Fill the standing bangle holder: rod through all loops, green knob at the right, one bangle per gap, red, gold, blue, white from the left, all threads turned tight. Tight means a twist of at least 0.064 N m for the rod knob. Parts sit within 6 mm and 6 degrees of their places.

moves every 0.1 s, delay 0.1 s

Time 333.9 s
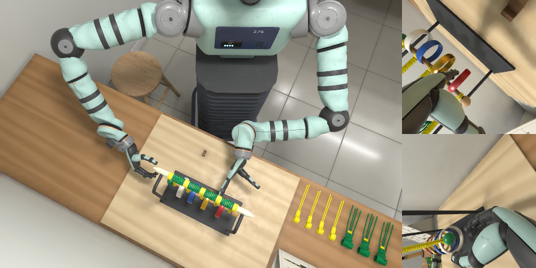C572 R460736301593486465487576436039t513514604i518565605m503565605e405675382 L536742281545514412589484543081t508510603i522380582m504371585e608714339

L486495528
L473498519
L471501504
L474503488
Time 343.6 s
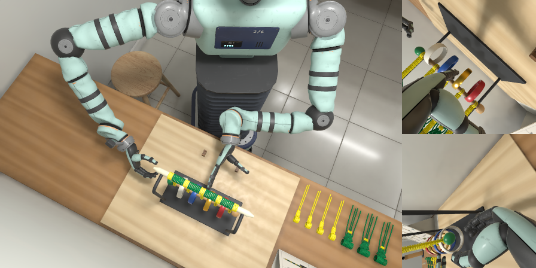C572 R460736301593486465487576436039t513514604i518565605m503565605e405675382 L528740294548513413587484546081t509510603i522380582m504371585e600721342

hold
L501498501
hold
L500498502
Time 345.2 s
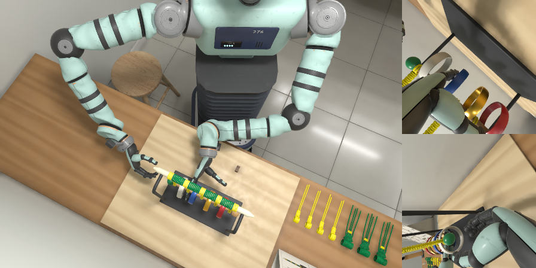C572 R460736301593486465487576436039t513514604i518565605m503565605e405675382 L509743283550512414586484547081t509510603i522380582m504371585e579716341

L507498497
L505499499
L503499500
L501498501
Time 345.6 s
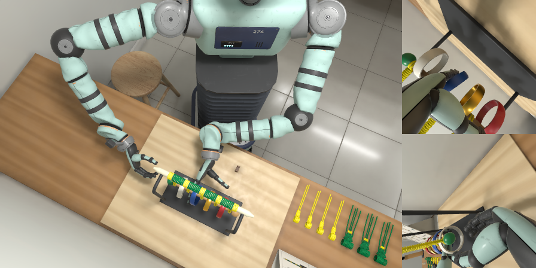C572 R460736301593486465487576436039t513514604i518565605m503565605e405675382 L511744281549512414587484547081t509510603i522380582m504371585e580716340

L499498504
L498497508
L502495516
L507494524
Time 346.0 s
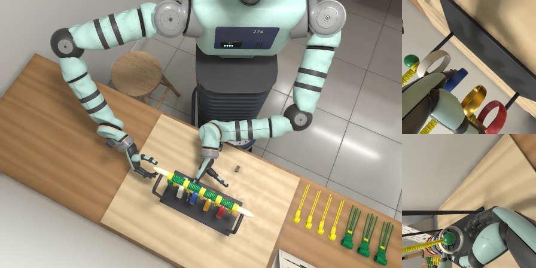C572 R460736301593486465487576436039t513514604i518565605m503565605e405675382 L510743283549512414587484547081t509510603i522380582m504371585e580716340

L513492531e514511505
L515491536
L507491535
L496493531
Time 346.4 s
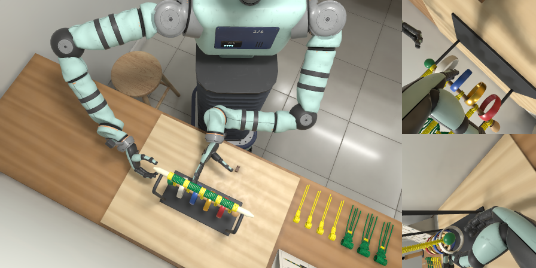C572 R460736301593486465487576436039t513514604i518565605m503565605e405675382 L514741295548513413587484546081t509510603i522380582m504371585e586722343

L482496521
L472499510e470498506
L473503494
L478505479e475480492
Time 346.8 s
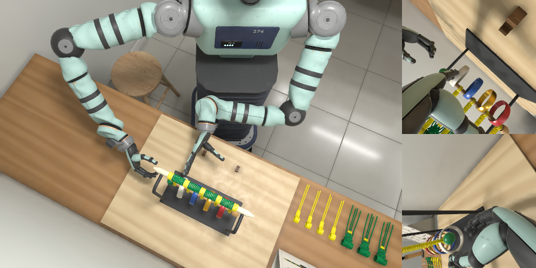C572 R460736301593486465487576436039t513514604i518565605m503565605e405675382 L506740304549512414587484547081t509510603i522380582m504371585e579725347

L482506471e477471486
L486505470e479468487
L493503475e486477492
L498501482e493487495
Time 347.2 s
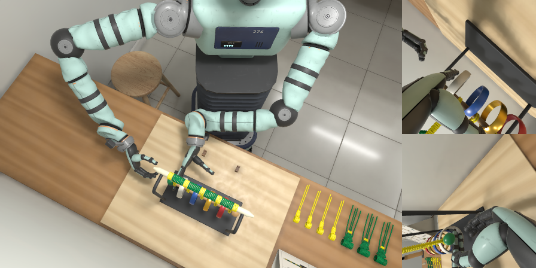C572 R460736301593486465487576436039t513514604i518565605m503565605e405675382 L498743291550511414586484548081t509510603i522380582m504371585e568715343

L504500489
L507499495
L507498498
L505498499
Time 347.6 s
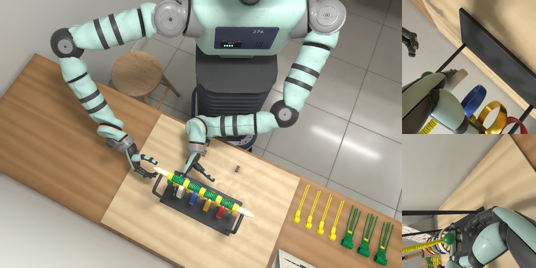C572 R460736301593486465487576436039t513514604i518565605m503565605e405675382 L499744287549512414587484547081t509510603i522380582m504371585e568711342

L502498500
L500498502
L499498505
L499497509
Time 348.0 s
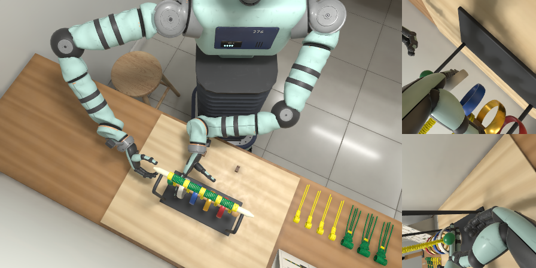C572 R460736301593486465487576436039t513514604i518565605m503565605e405675382 L500744287549512414587484547081t509510603i522380582m504371585e569711341

L503495517e502503501
L509493526e509505500
L515492533e514511501
L518490537
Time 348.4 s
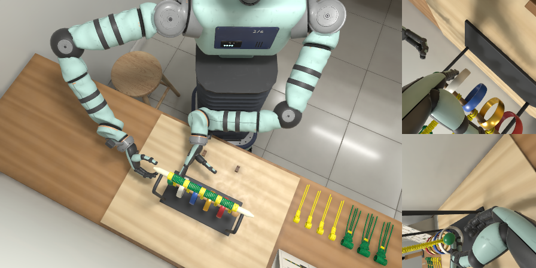C572 R460736301593486465487576436039t513514604i518565605m503565605e405675382 L501742294549513414587484546081t509510603i522380582m504371585e571713341

L519490537
L517491534
L513493526
L509495518
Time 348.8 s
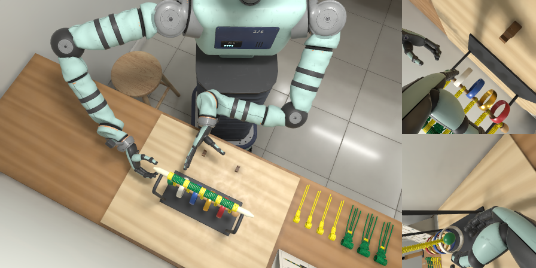C572 R460736301593486465487576436039t513514604i518565605m503565605e405675382 L509738311548513413587484546081t509510603i522380582m504371585e578721344

L505497509
L502498503
hold
hold
L504497501
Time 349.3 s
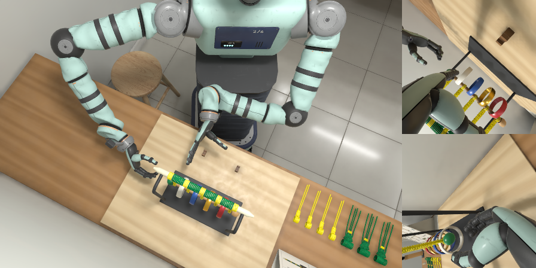C572 R460736301593486465487576436039t513514604i518565605m503565605e405675382 L510738314549512414587484547081t509510603i522380582m504371585e580725346

L509497502
L515496502e511499496
L519495502e516498496
L524494501e521500497
